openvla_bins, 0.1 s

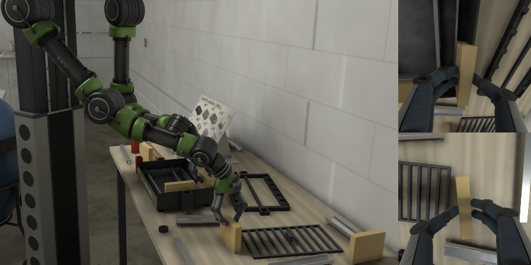R 98 277 1423, 8 100 3, -93 8 -37, 20, tips 0 -18 142, 12 19 145, -12 19 145. L 22 173 1744, 14 93 33, 94 -24 26, 17, tips 0 16 144, 12 -17 145, -12 -17 145. Base. Camera 728, 2 -96 -26

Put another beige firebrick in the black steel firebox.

128 128 128 128 128 129 29 128 127 129 128 129 128 128 129 128 128 128 128 128 128 128 2 128 128 128 128 128 128 128 128 128 128 128 128
